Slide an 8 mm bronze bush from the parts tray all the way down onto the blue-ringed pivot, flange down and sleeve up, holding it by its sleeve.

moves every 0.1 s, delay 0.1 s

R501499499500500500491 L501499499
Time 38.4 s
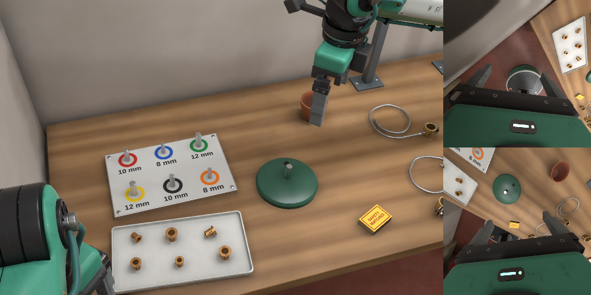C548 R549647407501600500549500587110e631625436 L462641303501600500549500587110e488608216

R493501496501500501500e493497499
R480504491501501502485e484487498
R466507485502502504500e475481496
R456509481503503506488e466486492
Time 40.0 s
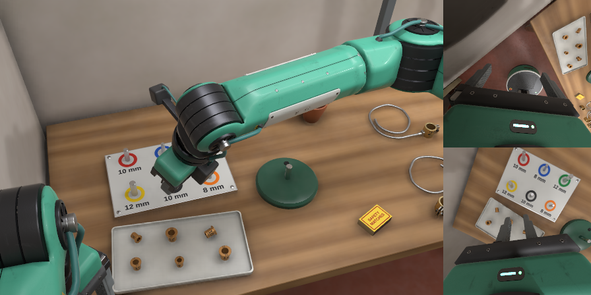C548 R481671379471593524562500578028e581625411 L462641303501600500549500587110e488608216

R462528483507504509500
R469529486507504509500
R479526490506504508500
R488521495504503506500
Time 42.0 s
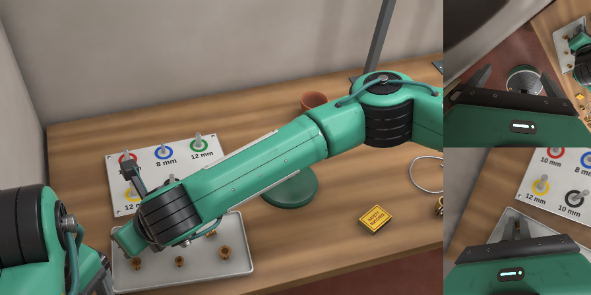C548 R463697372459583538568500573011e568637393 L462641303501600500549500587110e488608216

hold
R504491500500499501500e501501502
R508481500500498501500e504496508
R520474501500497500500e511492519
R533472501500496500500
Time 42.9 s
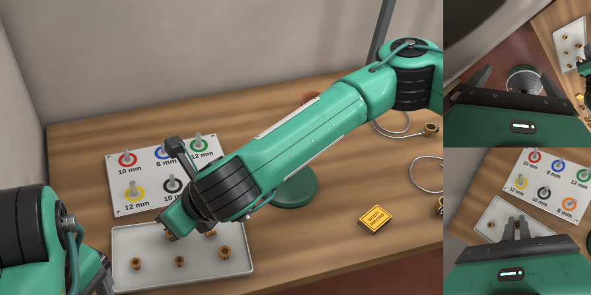C548 R483683373455582534561500579011e580633409 L462641303501600500549500587110e488608216

R553499501500496499500
R554503501500495500500
R553507501500495500500
R552511501500496499500
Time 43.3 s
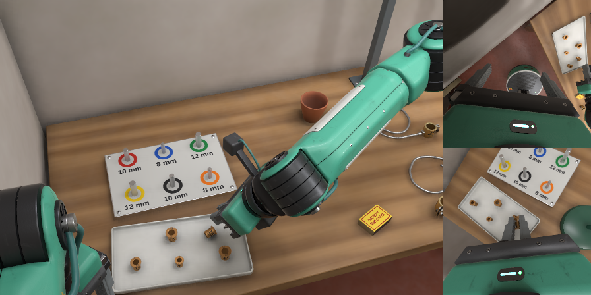C548 R505683373453582531555500583011e594632420 L462641303501600500549500587110e488608216

R545515501500496499500
R537519501500496499500
R526520500500497500500
R515518500500497500500
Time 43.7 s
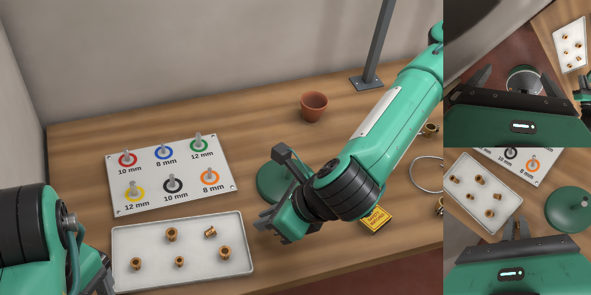C548 R521689373452583529551500586011e608635427 L462641303501600500549500587110e488608216

R507512500
hold
hold
hold
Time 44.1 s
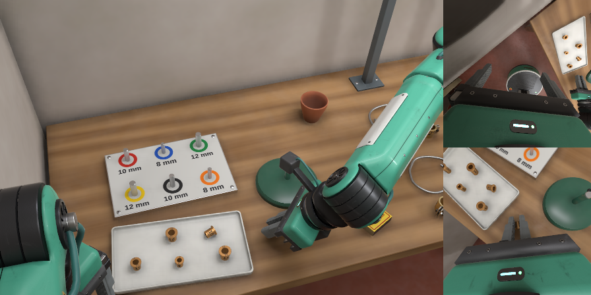C548 R525694373451583528549500587011e612637428 L462641303501600500549500587110e488608216

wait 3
R502499499
hold
R501499500
hold
hold
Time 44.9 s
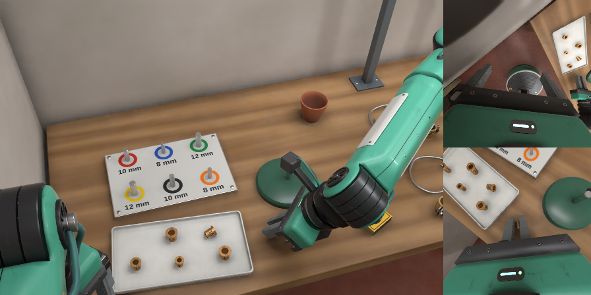C548 R525694373451583528549500587011e612637428 L462641303501600500549500587110e488608216

R501503500
R501506499
R502508499
R502507499500500500510
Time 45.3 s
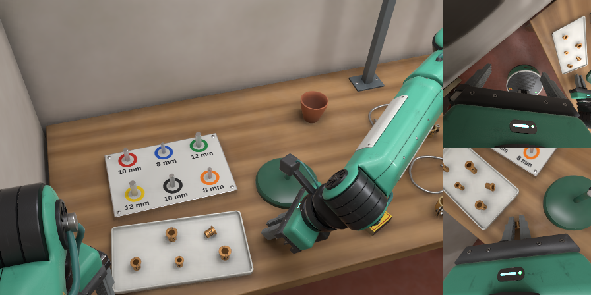C548 R525695373451583528549500587011e612638428 L462641303501600500549500587110e488608216

R501504500500500500508
hold
hold
R501498499500501500500
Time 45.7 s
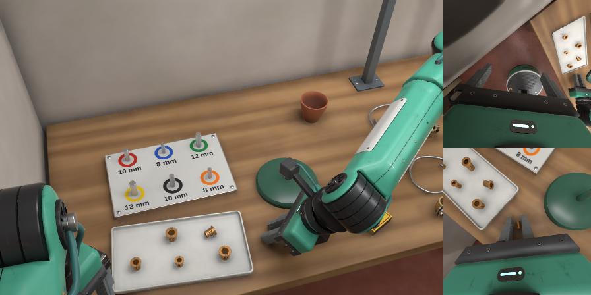C548 R525698373451583528549500587019e612639428 L462641303501600500549500587110e488608216

R501496500500506501500
R501494500500511501500
R501493499501515501500
R501493499501518501500
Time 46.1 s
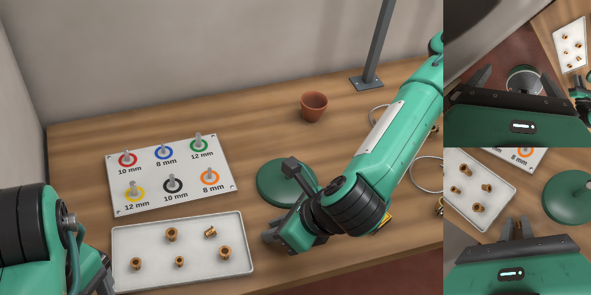C548 R525696373454582533558500582019e610639427 L462641303501600500549500587110e488608216

R501493499501519501500
R501493500501520501500
R501494499501520501500e477496488
R501494499501520501500e475487489
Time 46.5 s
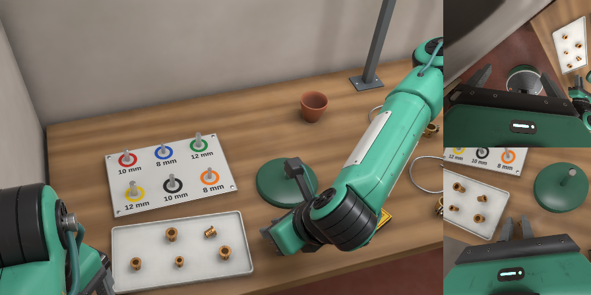C548 R525694373462581544576500565019e602642422 L462641303501600500549500587110e488608216

R501494499501520501500e474479490
R502495499501520500500e474477489
R502495499501520500500e475476488
R502496499501519500500e477476488
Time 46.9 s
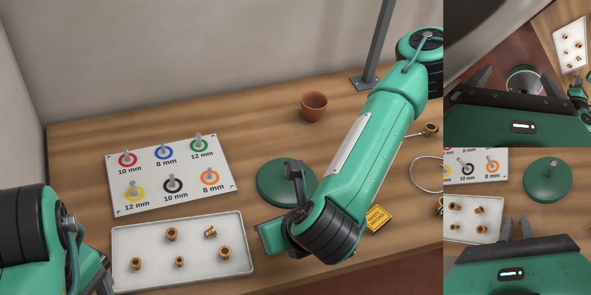C548 R526692373478580555593500537019e592634418 L462641303501600500549500587110e488608216

R502496500501519500500e478476487
R502496500501520500500e479477486
R501496499501520500500e480478485
R502497499501520500500e481479484
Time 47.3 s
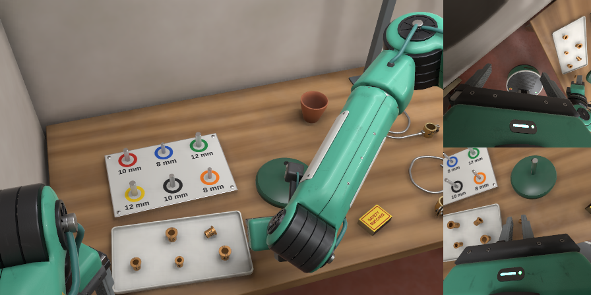C548 R526690373495579561600499509019e583624413 L462641303501600500549500587110e488608216

R502497499501520500500e484478486
R502497499501519500500e484477485
R501497499501519500500
R501497500501519500500e486479484 Le500501502
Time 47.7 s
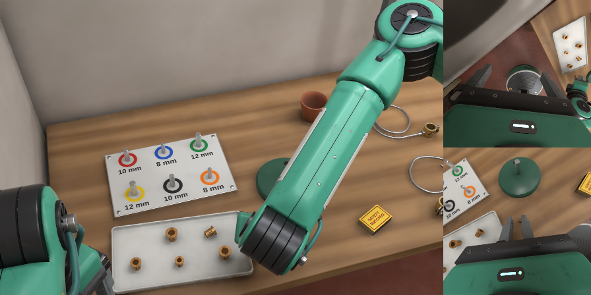C548 R526690372512578562598500481019e575614406 L462641303501600500549500587110e488608216

R502498500501520500500e485473481
R502497500501520500503e487476482
R503499499500520500500
R501498500500520500500e493495490
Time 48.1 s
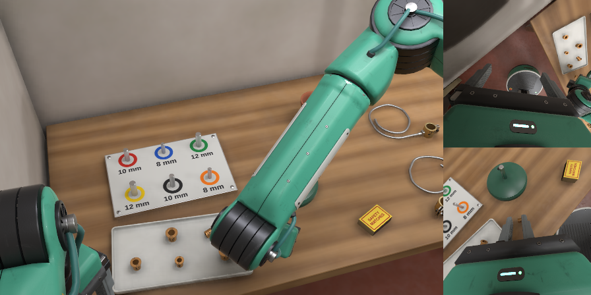C548 R526689372528577558590500456020e570606400 L462641302501600500549500587110e488608216

R502498500501519499500e493495490
R502497500501519499500
R502499500501520499500
R502500500501520499500
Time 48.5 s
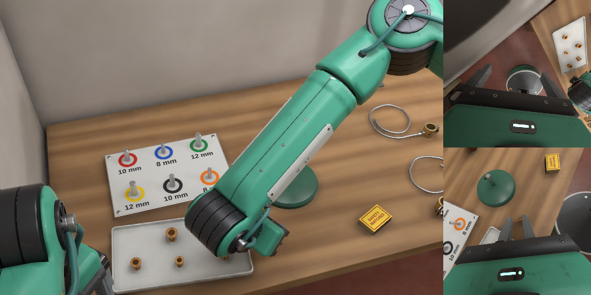C548 R527688372546575547571500430022e568604397 L462641302501600500549500587110e488608216

R502499500501519499500
R502499500500519499500e499506499
R502499500500520499500e498497496
R502499500501520500500
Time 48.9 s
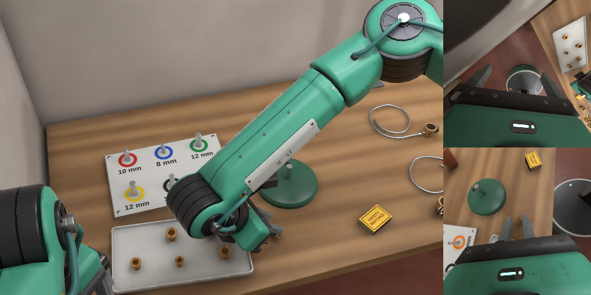C548 R527689372559574532548499412022e568607397 L462641303501600500549500587110e488608216

R502498500501519499500
R502499500500520499500
R502499500500520499500e501508503
R502500500500519499500
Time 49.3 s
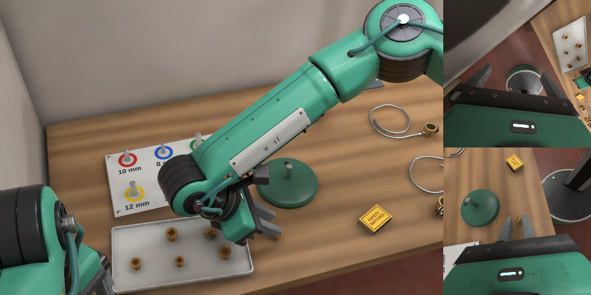C548 R527688372567573514521500402022e568608397 L462641303501600500549500587110e488608216

R503500500500519499500
R502500500500520499500
R502500500500520499500
R502500500499520499500
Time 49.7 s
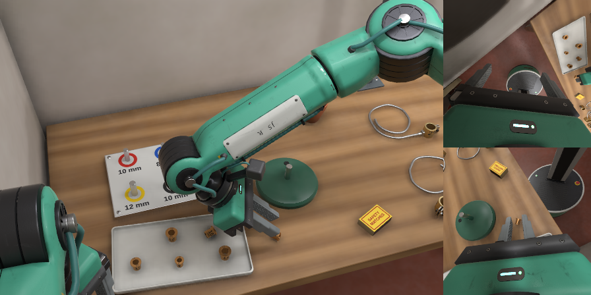C548 R527688371570572497496500400022e570610401 L462641303501600500549500587110e488608216

R502500500499520499500
R502500500500519499500
R501501500500517499500
R501500500499515499500
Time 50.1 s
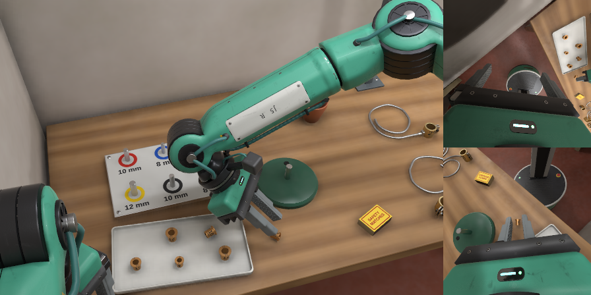C548 R528689371567570475465500406022e574613405 L462641303501600500549500587110e488608216

R501500500499511500500
R502500500500508500500
R501500499500504500500
hold
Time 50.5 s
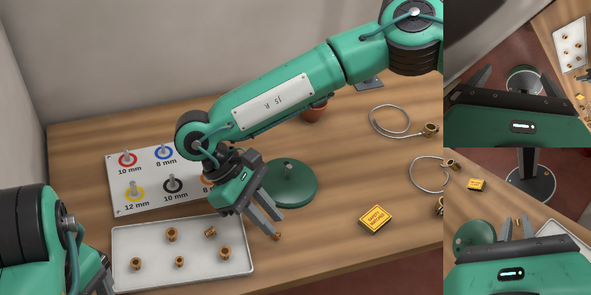C548 R528689371563570465451500413022e578614409 L462641303501600500549500587110e488608216

R501499500
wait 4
R502499500
hold
hold
R501501501
R502509501500498500500e494505494
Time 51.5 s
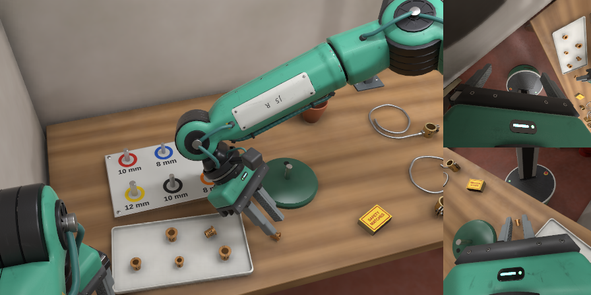C548 R528689371563570465451500413022e578614409 L462641303501600500549500587110e488608216

R502516502500496500500
R502517501
R502514500
R501508500
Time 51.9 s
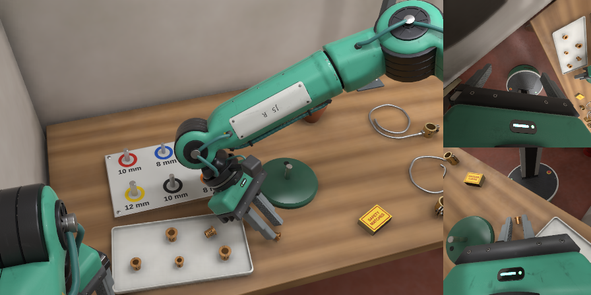C548 R528695372564569467454500411022e576616407 L462641303501600500549500587110e488608216

hold
hold
R501499500500499500478
hold
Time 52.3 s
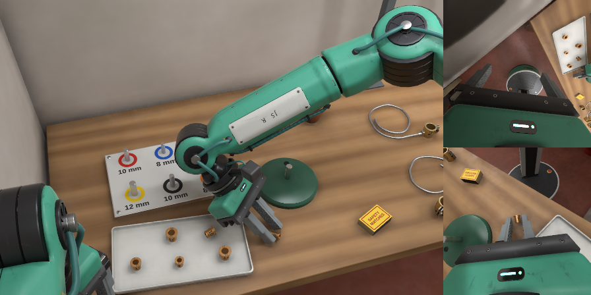C548 R528697372564570467454500411022e576618407 L462641303501600500549500587110e488608216

hold
hold
R502498500500500501500
R500493501502500505500
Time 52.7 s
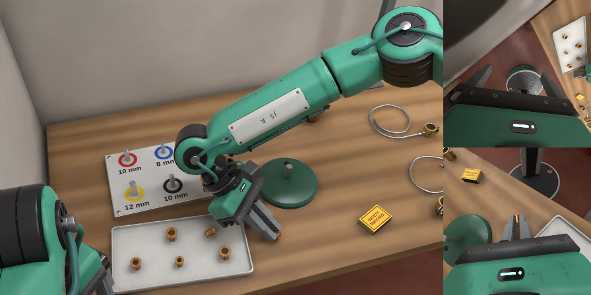C548 R528697372564570468455500411011e576618407 L462641303501600500549500587110e488608216

R497487503504500509500
R492482508507499513500
R487481513508498516500
R482482517508498518500
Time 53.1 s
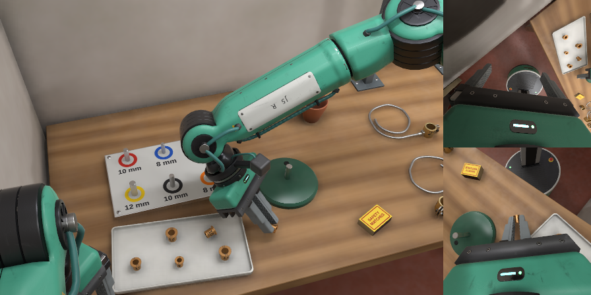C548 R525692374554580474456500410011e579612410 L462641303501600500549500587110e488608216

R480485519508499518500
R478487521508499518500
R476488522508498518500
R475490523508498519500e508485504
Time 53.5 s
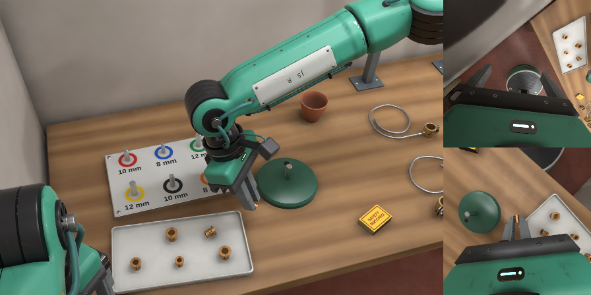C548 R516686383532594485458500409011e584602414 L462641303501600500549500587110e488608216

R474491523508499519500
R475492524508499518500
R474493524508499518500
R474494524508498519500
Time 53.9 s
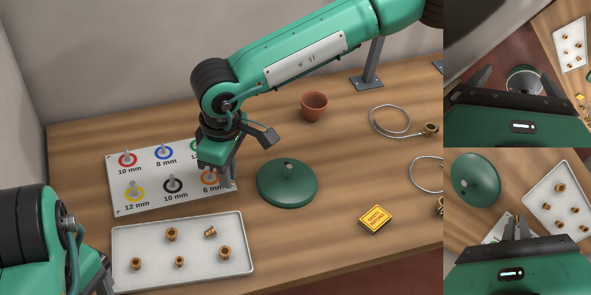C548 R507683392509599495460500409011e587597416 L462641303501600500549500587110e488608216

R474494524508498519500
R474495525508499519500
R474497524507499519500
R475498523507498518500
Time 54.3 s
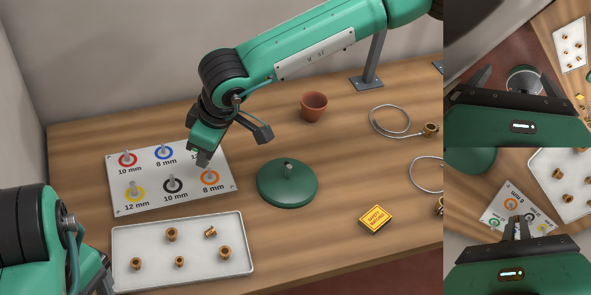C548 R495681402483598507462500408011e591595418 L462641303501600500549500587110e488608216

R475499523508498519500
R476500523508499519500e502504502
R477501521507499519500
R479502520507499519500
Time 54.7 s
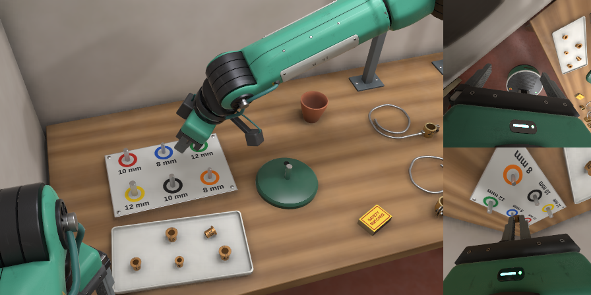C548 R483681413454587518464500407011e593597420 L462641303501600500549500587110e488608216

R481504518507498519500
R485505514506498517500
R490506510505499515500
R495505506504500512500
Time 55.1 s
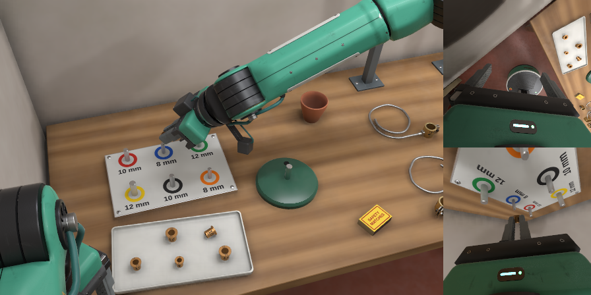C548 R475683420434571523467500406011e595602422 L462641303501600500549500587110e488608216

R499505502503500508500
R500502501501500504500
hold
hold
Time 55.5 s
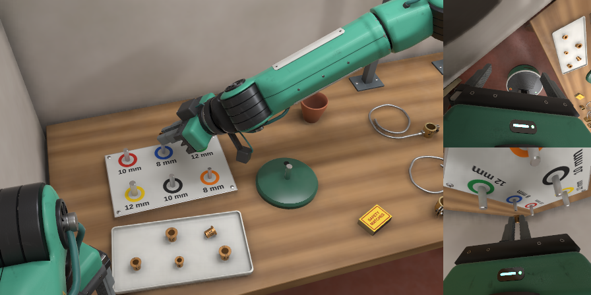C548 R474685421427564525467500406011e597609424 L462641303501600500549500587110e488608216

hold
R501500499501500501500
R501502499502500502500
R501504500
R501505500501500501500
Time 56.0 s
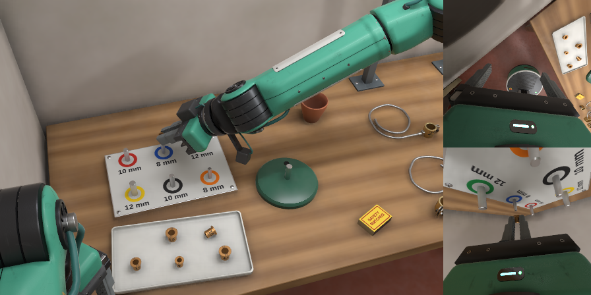C548 R474685421427563526467500406011e597610424 L462641303501600500549500587110e488608216

R501504500e495502497
R501504499e495502497
R501503499
R501505499
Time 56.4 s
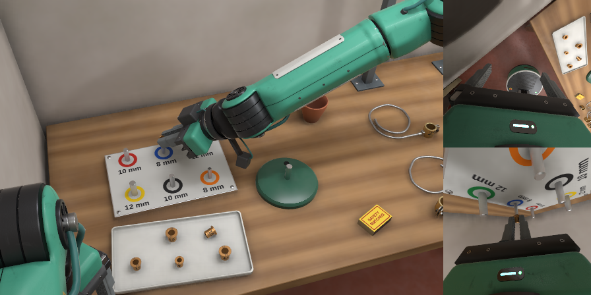C548 R474688421426562527467501406011e597611424 L462641303501600500549500587110e488609216

R501505500
R501505500
R501505500
R501505500
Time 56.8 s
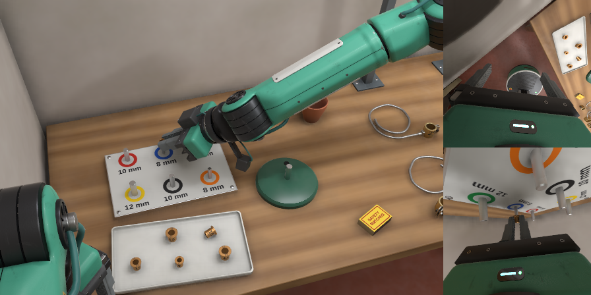C548 R474690421426562527467501406011e597613424 L462641303501600500549500587110e488609216

R501506500
R501505500
R501504499
R501504499
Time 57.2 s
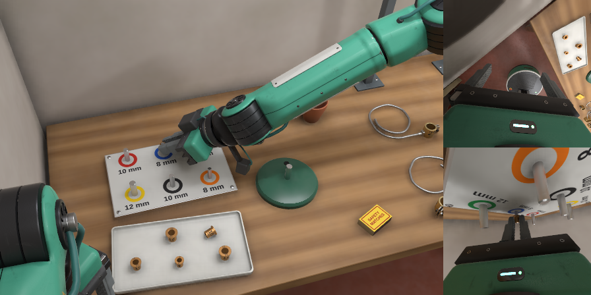C548 R474693421426562527467501406011e596615424 L462641303501600500549500587110e488609216

R501504500
R501503500
R501502500
R501502500
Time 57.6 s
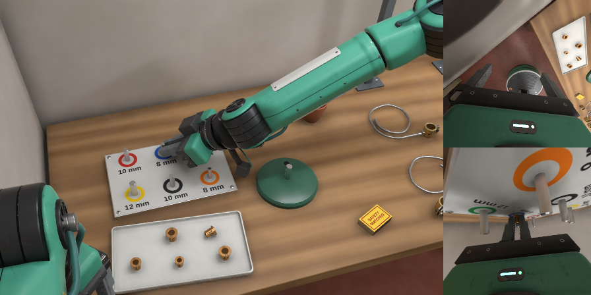C548 R474695421426562527467501406011e596617423 L462641303501600500549500587110e488609216

R501502500
hold
hold
R501499500500500500500
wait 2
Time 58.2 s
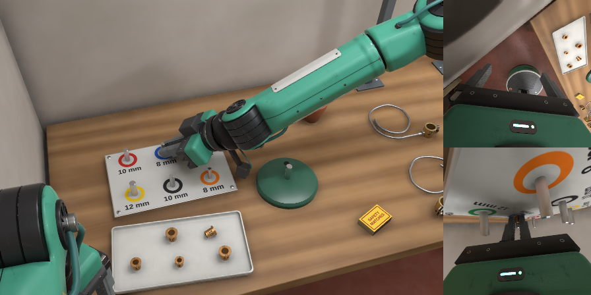C548 R474695421426562527467501406011e596618424 L462641303501600500549500587110e488609216

hold
R501499500500500500510
hold
hold
hold
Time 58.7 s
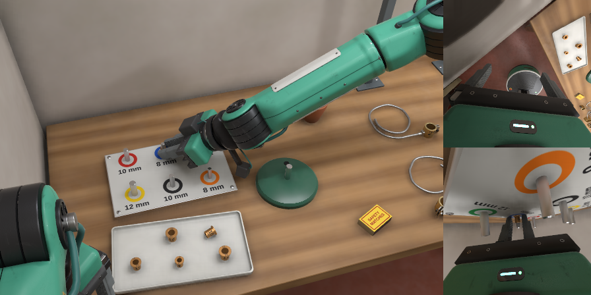C548 R474695421426562527467501406021e597618424 L462641303501600500549500587110e488609216

R502495498501500500509
R505485497
R507472497500500500510
R508459498e508470504
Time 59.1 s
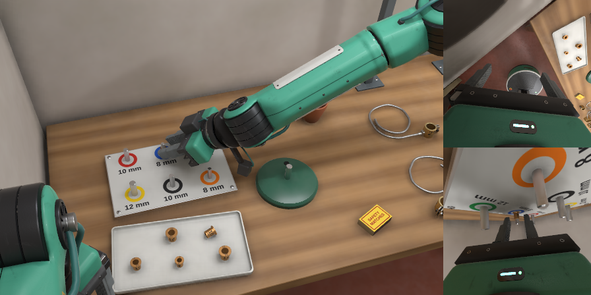C548 R475691421426561527467502406039e597616424 L462641303501600500549500587110e488609216

R508453498500500500507
R506455498
R505464498500500499503
R503472499e503482499
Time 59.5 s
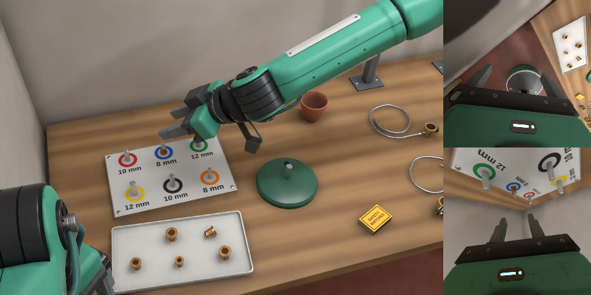C548 R478673420426561527467501406050e602604426 L463641303501600500549500587110e488608216

R502482498e500488498
R501491499e498495498
Re499499499
R501499500
